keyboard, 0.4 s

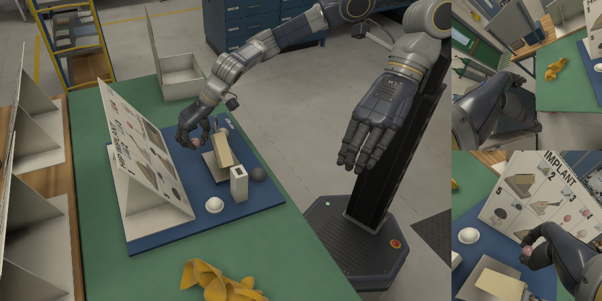R -105 656 749, 2 100 1, -93 2 -35, 18, tips 15 30 124, 24 57 124, 6 69 125, -10 41 57, -22 41 51. L 240 432 480, 0 100 0, 68 0 73, 96, tips 15 12 123, 21 -106 124, 4 -106 125, -13 -107 122, -28 -104 102. Base. Camera 797, -2 67 74, 100 3 0

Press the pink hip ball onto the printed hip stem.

R> d33 r58 w45 k1 q13 j1 x15 thumb 1 1 0 index 0 -1 0 middle 0 -1 -1 ring 0 1 -1
